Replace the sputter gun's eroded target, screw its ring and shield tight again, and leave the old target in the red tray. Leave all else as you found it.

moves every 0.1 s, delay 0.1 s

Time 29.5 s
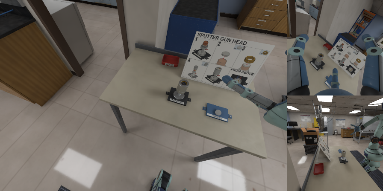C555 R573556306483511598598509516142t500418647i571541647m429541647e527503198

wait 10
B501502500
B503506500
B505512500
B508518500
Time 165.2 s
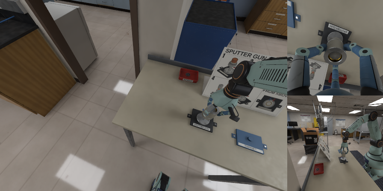C555 R583627317500600500421500562048t500468646i528517646m472517646e560514249

R500499500500558500500
R500499500500558500500
R500499500500559500500m536476476
R500499500500558500500
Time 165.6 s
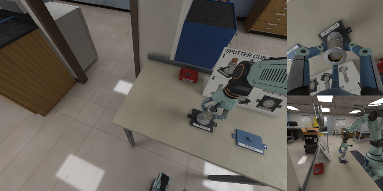C555 R583627317500600500498500600048t500468646i528516646m472517646e560514249

R500499500500558501500
R500499500500559501500
R500499500500558500500
R500499500500558500500
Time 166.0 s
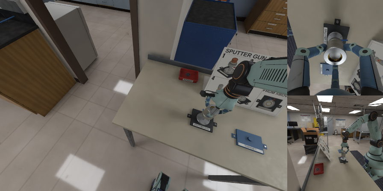C555 R583627317500600500577500564048t500468646i528516646m472517646e560514249

R500499500500558500500
R500499500500559500500
R500499500500559500500
R500499499500558500500
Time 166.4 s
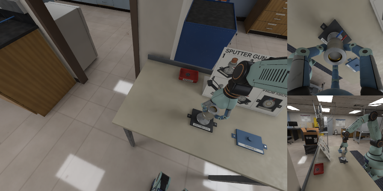C555 R583627317500600500598500481048t500468646i528517646m472517646e560514249

R500499499500559500500
R500499500500558500500
R500499500500555500500m536475475
R500499500500534500500
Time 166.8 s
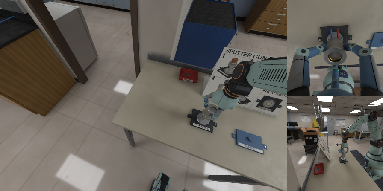C555 R583627317500600499548499412048t500468646i528517646m472517646e560514249

R500499500501513500500
hold
R499499500500500500500
hold
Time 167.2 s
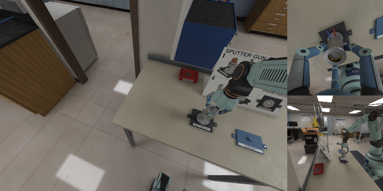C555 R583627317500600500529500404048t500468646i527517646m472517646e560514249

Rt500524490i470482484m529480484
R500499500500499500500t500508497i489493496m511492496
R500499500500497500500t500499500i501500500m499500500
R499499500500491500500t500497500i503501500m498502500
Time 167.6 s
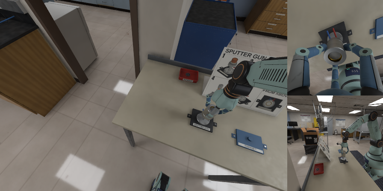C555 R583627317500600500531500405051t500466646i528517646m471517646e560515249

R499499500500483500500t500496500i504502500m497502500
R500500500500466500500t500494500i506503500m495503500
R500500500500450500500
R500500500500444500500i503501500
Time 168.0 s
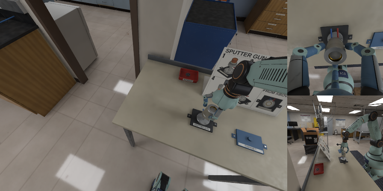C555 R583627317500600500565499424061t500461646i533520646m467519646e560514249

R500500500500442500500
R500501500500441500500
R500500500500441500500
R500500500500441500500t500500501
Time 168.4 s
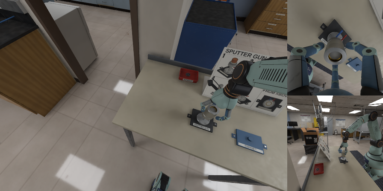C555 R583627317501600500599499513065t500460646i535520646m465520646e560514249

R500500500500441500500
R500500500500442500500
R500500500500441500500
R500500500500441500500
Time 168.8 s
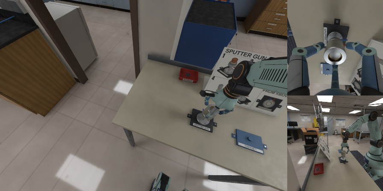C555 R583627317500600500552500586065t500459647i535520646m465520646e560514249

R500500500500442500500
R500500500500441500500
R500500500500442500500
R500500500500442500500
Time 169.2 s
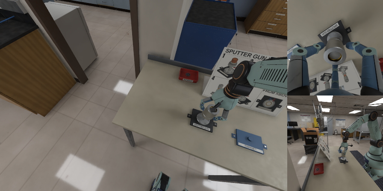C555 R583627317500600500477500597065t500459647i535520646m465520646e560514249

R500500500500441499500
R500500500500441499500
R500500500500441500500
R500500500500441500500
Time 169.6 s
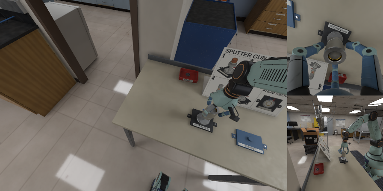C555 R583626317500600500410500543065t500459647i535520646m465520646e560514249

R500500500500445500500
R500500500500466500500
R500500500500488500500
hold
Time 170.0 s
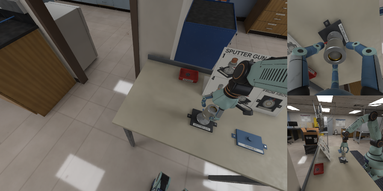C555 R583627317500600500402500481065t500459647i535520646m465520646e560514249

hold
Rt500505500i491495500m509495500
hold
R500500500500502500500t500505500i496498500m504498500
R501500500500504500500t500506500i501500500
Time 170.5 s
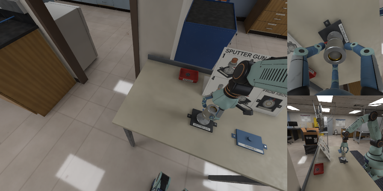C555 R583627317500600500402500481054t500463647i530517647m470517647e560514249

R501500500500509500500t500506499i492496498m508495498
R500500500500516500500t500519493i474485488m526484488
R499500499500531500500t500531485i460477475m539477475
R500500499500545500500t500533483i458477472m541477472
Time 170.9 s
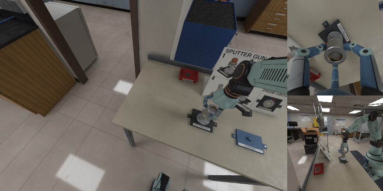C555 R583627317500600500400500495050t500467647i529516646m472516646e560514249

R500500500500551500500t500531485i461478475m539479475
R500500500500553500500t500529486i462479476m538479476
R499499500500552500500i463479477m537479477
R499499500500553500500t500528487
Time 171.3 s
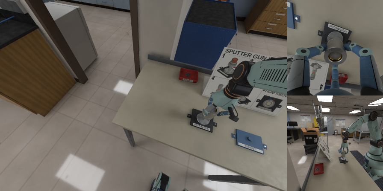C555 R583627317500600500422500563048t500468646i528517646m472516646e560514249

R500500500500553500500m538480477
R500500500500553501500
R500499500500553501500
R499499500499553500500
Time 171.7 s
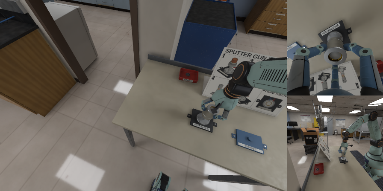C555 R583627317500600500491500600048t500468646i528516646m472516646e560514249

R499500500499553500500
R500500500500553500500
R500499500500552500500
R500500500500553501500
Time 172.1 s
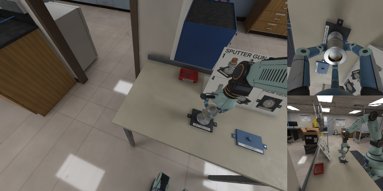C555 R583627317500600500566500576048t500468646i528516646m472516646e560514249

R500500500500552501500
R500499500500551500500
R500500500500544500500
R500500500500536500500i462479477m538481477
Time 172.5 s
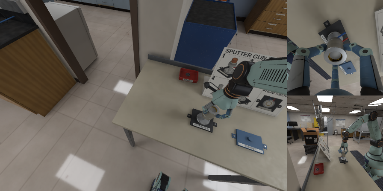C555 R583627317500600500600500507048t500468646i528516646m472516646e560514249

R500499500500529500500
R500499500500525500500
R500500500500523500500
R500500501500523501500i461481477
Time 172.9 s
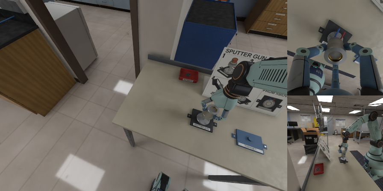C555 R583627317500600500592499461048t500468646i529516646m473517646e560514249

R501499501501523501500
R501500500500522500500i460484477m535476477
R501500500500517500500i458487477m533474478
R501500500500511500500
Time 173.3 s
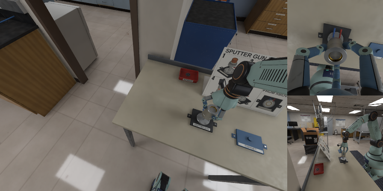C555 R583627317500600500574500432048t500468646i531512646m476521646e560514249

R501500500500508500500t500527488i457488477m532473478
R501500500500508500500
R501500500500509500500i456490476m532471477
R500500500500497500500
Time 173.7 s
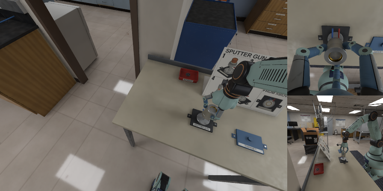C555 R583627317500600500564500423048t500468646i531512646m476522646e560514249

Ri456493477m530469478
hold
hold
Ri457492477m532469478
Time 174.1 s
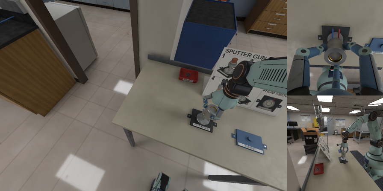C555 R583627317500600500567500425049t500468646i530513646m474521646e560515249

Rt500514495i475494491m519485492
Rt500500499i500499500m501500500
R499500499500500500500t500498500i502501500m499501500
Rt500496500i503503500m497501500
R500497500t500490501i507507500m490503500
R500492500500501500500t500477501i519516500m478508500
R500486500t500469501i526519500m471512500
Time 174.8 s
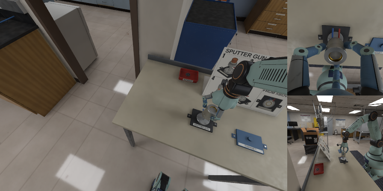C555 R583626317500600500567500426059t500462646i534516646m470523647e560514249

R500479500t500464500i530520500m468515500
R500471498502500500500t500474499i522513499m476512499
R499465496505500499500t500488499i512507499
R497463491509499497500t500497499
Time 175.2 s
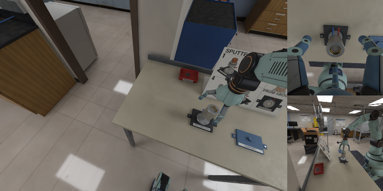C555 R583617317500600501566501425140t500421647i567539647m434539647e559512244

R494463484513499495500m499500500
R491465477518500493500
R490469473521500492500
R490475472522499492500
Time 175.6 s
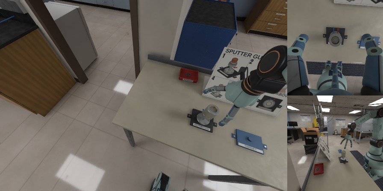C555 R580601311508597521567511427142t500418646i571541647m429541646e551504222

R491481473523499492500
R492485476522500492500
R493488481519500492500
R495492486515499494500
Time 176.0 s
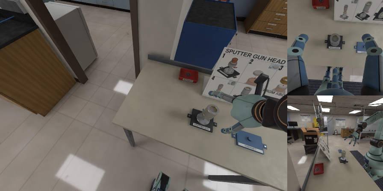C555 R577591301519583553570526434142t500418646i571541647m429541647e541502192

R497495490510500496500
R498497494506500498500
hold
hold
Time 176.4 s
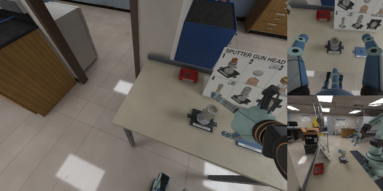C555 R575588296524571566573532439142t500418646i571541647m429541647e537505180

hold
hold
hold
hold
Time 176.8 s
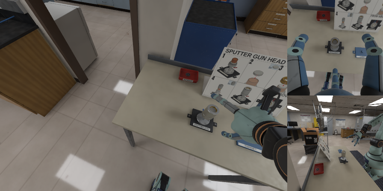C555 R575588296524571567573532440142t500418646i571541647m429541647e537505179

hold
hold
hold
hold
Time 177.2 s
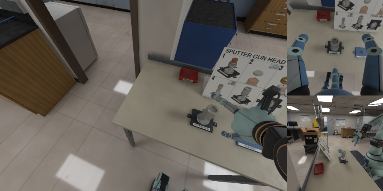C555 R575588296524571566573532440142t500418646i571541647m429541647e537505180

hold
hold
hold
hold
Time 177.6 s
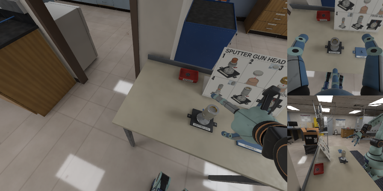C555 R575588296524571566573532440142t500418646i571541647m429541647e537505180

done
